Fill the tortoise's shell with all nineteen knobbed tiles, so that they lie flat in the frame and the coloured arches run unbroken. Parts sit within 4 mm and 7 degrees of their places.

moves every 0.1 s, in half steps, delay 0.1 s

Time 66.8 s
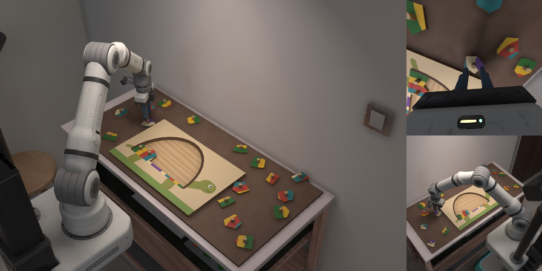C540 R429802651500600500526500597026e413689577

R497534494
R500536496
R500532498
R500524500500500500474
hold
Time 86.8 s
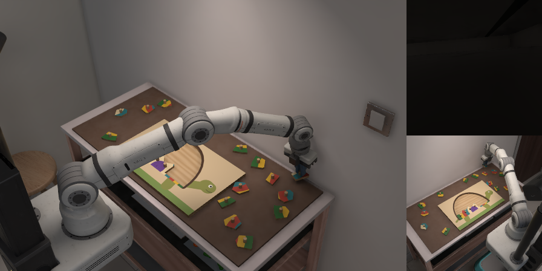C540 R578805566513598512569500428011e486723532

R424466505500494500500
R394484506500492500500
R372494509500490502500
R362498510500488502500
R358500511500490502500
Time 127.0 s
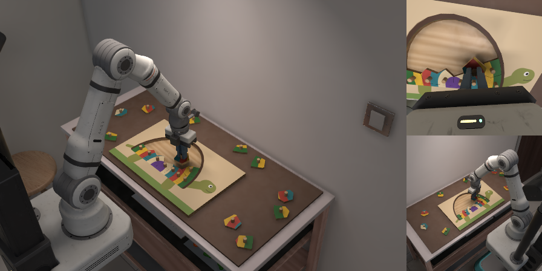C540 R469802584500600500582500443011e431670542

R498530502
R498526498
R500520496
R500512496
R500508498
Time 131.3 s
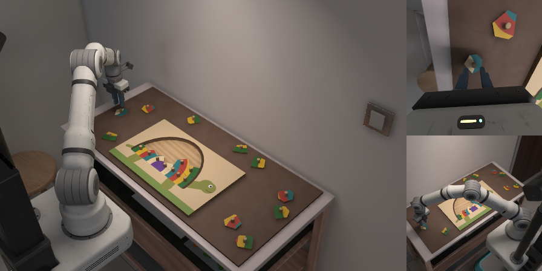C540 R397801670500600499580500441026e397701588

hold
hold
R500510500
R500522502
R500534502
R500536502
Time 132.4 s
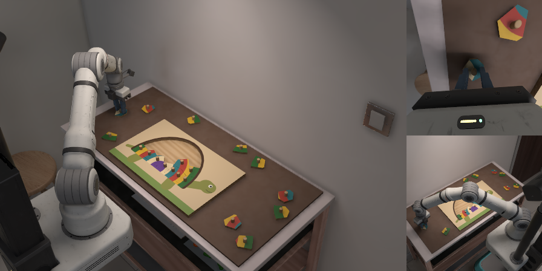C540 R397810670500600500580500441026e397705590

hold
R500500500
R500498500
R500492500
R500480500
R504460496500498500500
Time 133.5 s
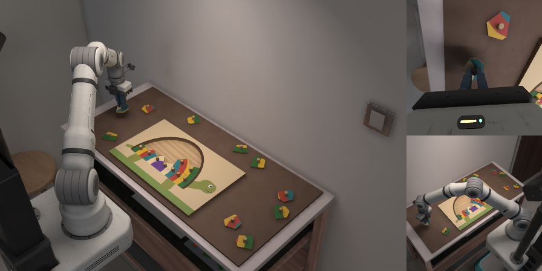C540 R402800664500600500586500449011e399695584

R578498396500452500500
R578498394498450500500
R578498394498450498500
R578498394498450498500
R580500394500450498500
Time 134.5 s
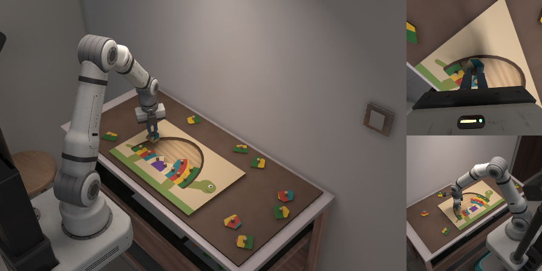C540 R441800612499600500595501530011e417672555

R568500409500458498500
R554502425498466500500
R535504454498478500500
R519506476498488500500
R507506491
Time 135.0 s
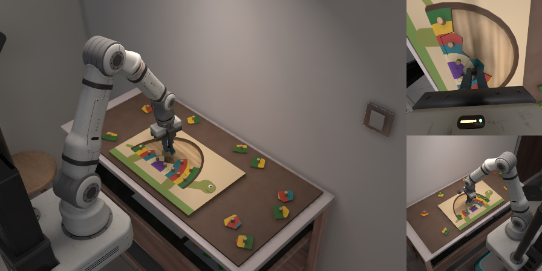C540 R456800592499600500581500559011e424669545

R502504498500498498500
hold
hold
hold
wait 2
R500508502
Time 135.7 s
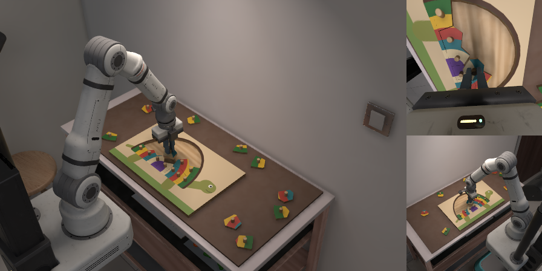C540 R457801591500600500579500561011e424669545

R500520502500498500500
R500528502
R500530500
R500526496
R500520496
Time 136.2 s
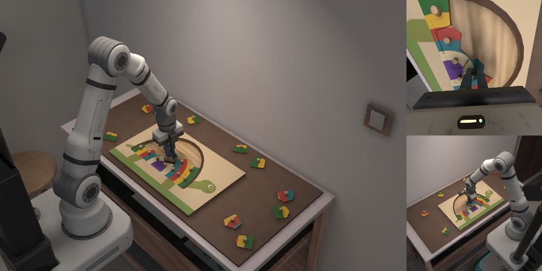C540 R457805591500600500579500562011e427671548

R498512496
R498508498
hold
R500502500
hold
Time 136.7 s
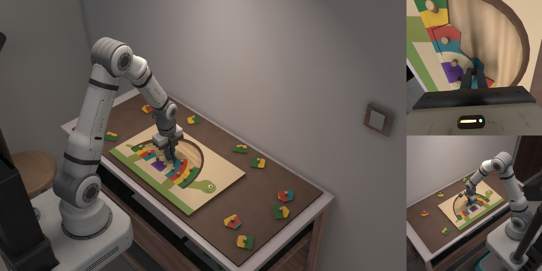C540 R457809591500600500579500562011e428672550

hold
R500500500500500500510
hold
hold
hold
R500496500
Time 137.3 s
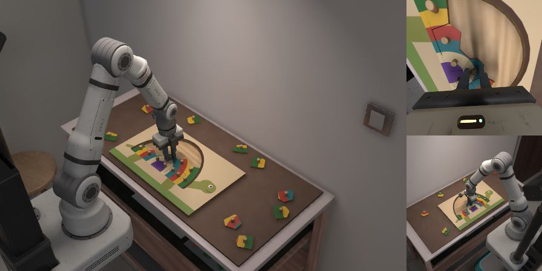C540 R457809591500600500579500562021e428673550

R500490500
R504476498
R509460495
R527458487500504500505
R554468476500508500500
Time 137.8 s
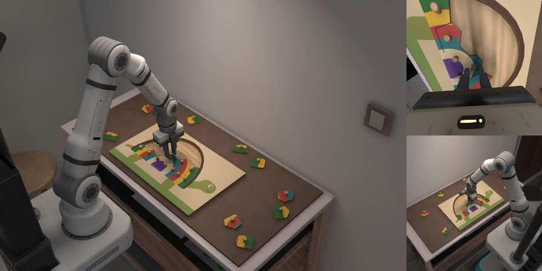C540 R458804590500600500579500562021e426670547

R582482462500512500500
R607492451500516500500
R618498444500518500500
R624500441500518500500
R624500441498518500500
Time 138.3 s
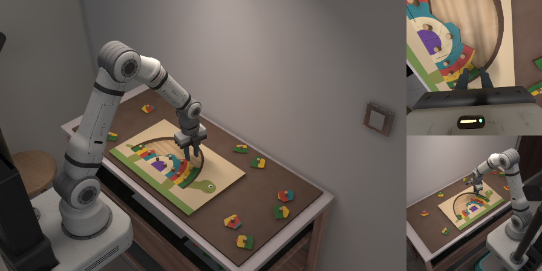C540 R481800580500600500586500552026e435671540

R624500441498518498500
R624502443500520498500
R624502441500520498500
R624502441500518500500
R624500441500518500500
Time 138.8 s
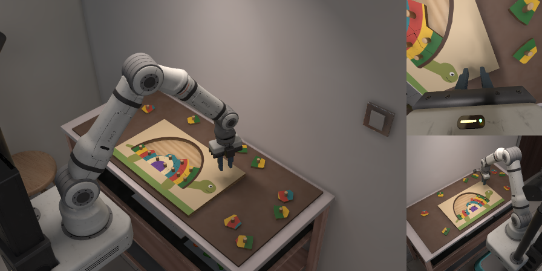C540 R512800565500600500593500537026e451678534

R624500443500518498500
R624500443498518498500
R624500443498518498500
R622500443500520498500
R613502446500518498500
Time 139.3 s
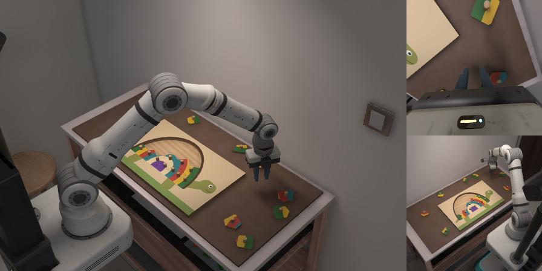C540 R544800551499600500598501522026e468690528

R595502455500514498500
R571504468500510500500
R542504481500506500500
R519506492
hold
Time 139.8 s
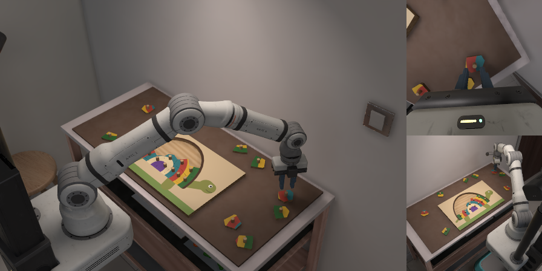C540 R562801542499600500599501513026e480705523

R500502498500500498500
hold
hold
hold
R498510500
R496522500
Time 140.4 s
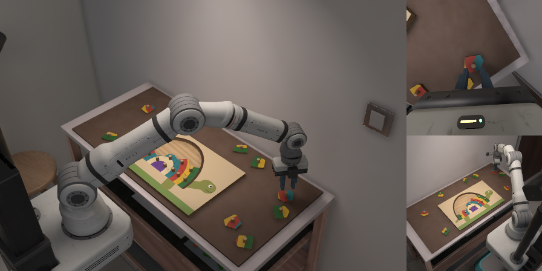C540 R563802542500600500599500512026e480705523

R494534501
R496538500
R498532500
R498524500500500500474
hold
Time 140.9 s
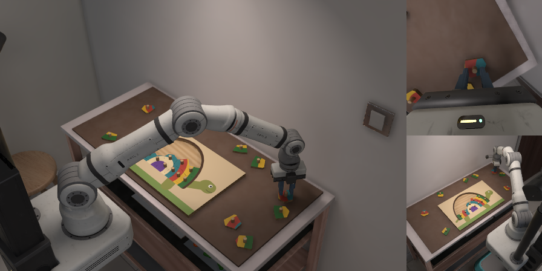C540 R562809542500600500599500512026e482708523

hold
R500500500
R500500500
hold
R500498500
R500492500
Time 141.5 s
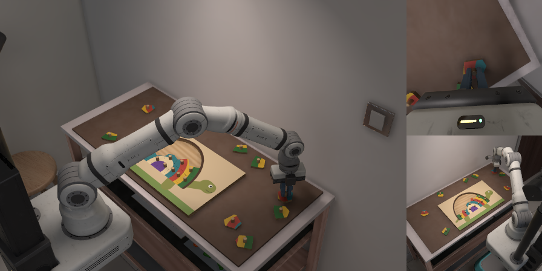C540 R562811542500600500599500512011e482709523

R500480500
R494460503500502500500
R485446508500506500500
R460450521500516500500
R436468534500526500500
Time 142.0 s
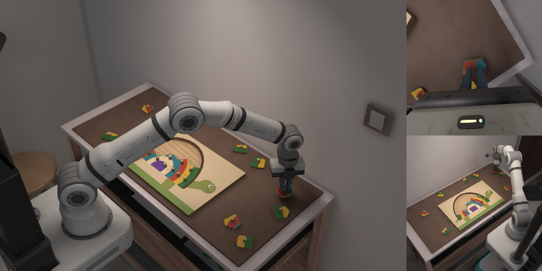C540 R560802543500600500600500510011e480704523

R409486549500534500500
R392494557500540500500
R381498564500544502500
R379498565500546502500
R379498565502548502500
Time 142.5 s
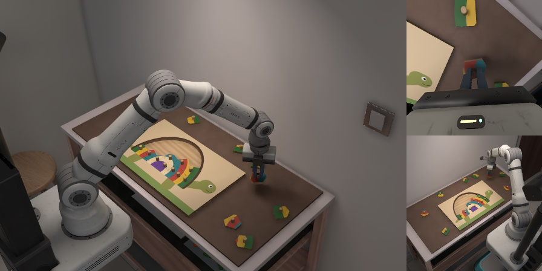C540 R538800555500600500598499481011e466689529

R380498562502546500500
R380498562500546500500
R381500564500546502500
R381500564500546502500
R379500565502546502500
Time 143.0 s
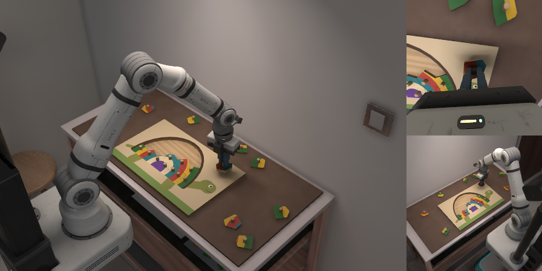C540 R505800572500600500580500440011e450678536

R381498564502548500500
R381498564502548500500
R380498562500546502500
R379500565500546502500
R381500564500546502500
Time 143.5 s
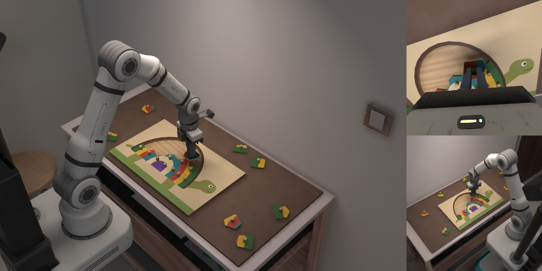C540 R475800588500600500550500414011e434672542

R384500562502546500500
R398500554502540500500
R417502544502532502500
R447504530500522502500
R472506517500512502500
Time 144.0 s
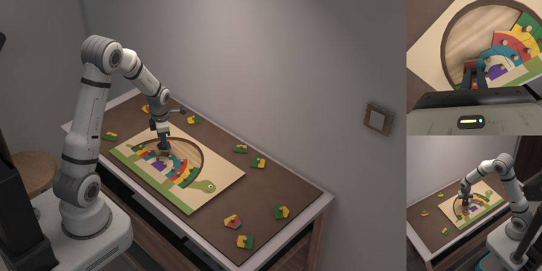C540 R449800601500600500519500402011e421670549

hold
R498502502
hold
hold
R500500500
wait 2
R500510502
R502520504
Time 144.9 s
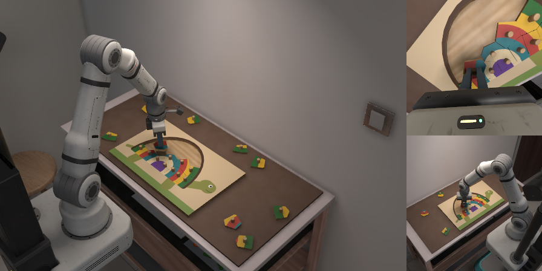C540 R447801602500600500516500401011e420670550

R502528504
R502528502
R498526498
R498520498
R498514496
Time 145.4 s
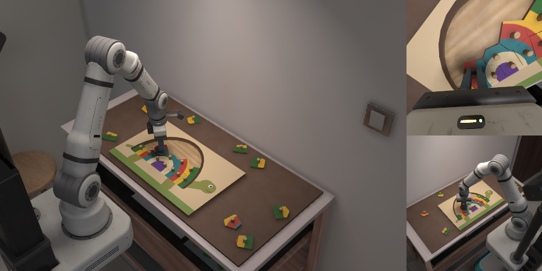C540 R447807603500600500516500401011e422673554

R500510498
hold
hold
R500502500500500500510
hold
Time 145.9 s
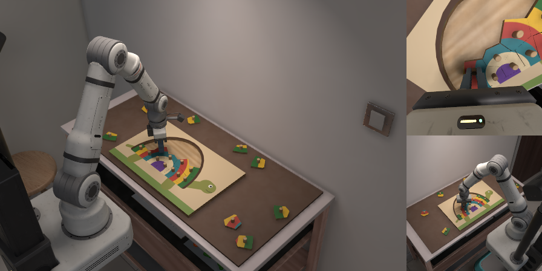C540 R447809602499600500516500401011e423674556

hold
hold
hold
R500492500
R500482498
R503466494
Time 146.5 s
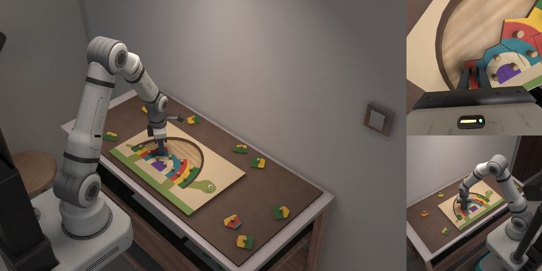C540 R447809602499600500516500401021e423674556

R510456485500502498505
R526460463500504500500
R543474437500506500500
R562488410500510500500
R572496395500510500500
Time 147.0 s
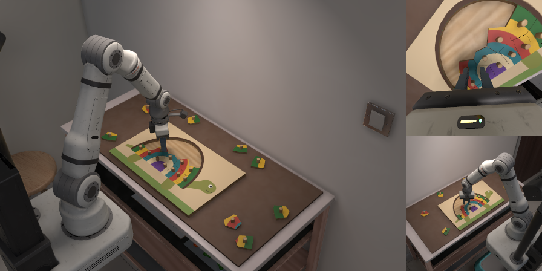C540 R452801595500600500513500401026e422669547

R577500386500512500500
R579500384500512500500
R579500382498512498500
R581500382498512498500
R581500384498512498500
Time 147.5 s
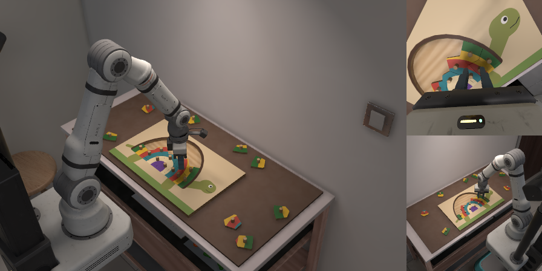C540 R471800568499600501503501400026e430666533

R581500384498512500500
R581500382498510500500
R581500382500510498500
R581500382500512498500
R581500382498512498500
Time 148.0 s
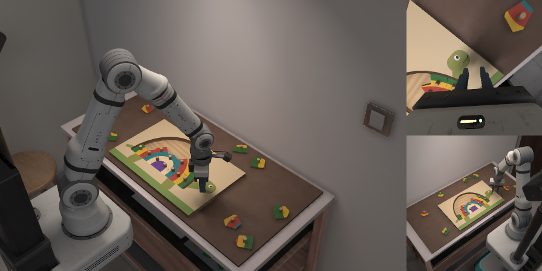C540 R491800539499600501494501400026e440667520

R581500382498512500500
R581500382498512500500
R581500384498512500500
R577502386498512498500
R569502399498510498500
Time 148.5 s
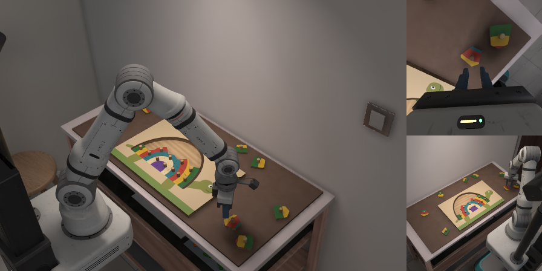C540 R508800513499600501484501401026e450671506

R557502417498508498500
R538504447
R521508473
R507506491500502500500
hold
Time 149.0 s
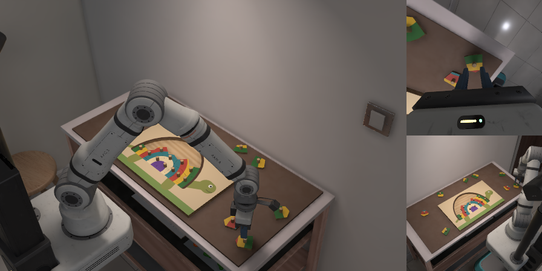C540 R523801492500600500478500402026e457677498

hold
R500500500
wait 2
R502510502
R502522502
R502534502
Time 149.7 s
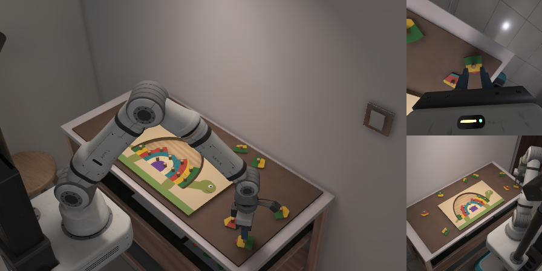C540 R523802492500600500477500403026e458677498

R502538502
R500534502
R500524502500500500474
R500512500
hold
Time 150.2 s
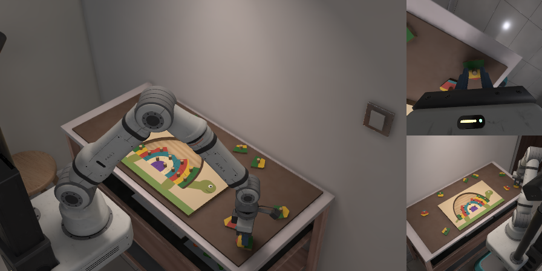C540 R524810492500600500477500403026e463681497

hold
hold
hold
R500498500
R500490500
R498480502
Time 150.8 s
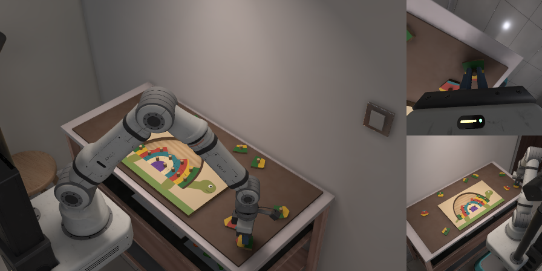C540 R524811492500600500477500403011e463682497

R495460505500496500500
R489448513500492500500
R474452537500480500500
R455468562500468500500
R438484588500456500500
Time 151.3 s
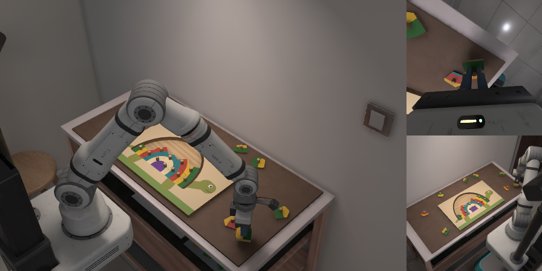C540 R522802494500600500481500402011e457676499

R428494603500446500500
R421500612500442502500
R419500614500440502500
R419500614500442502500
R419500614502442500500
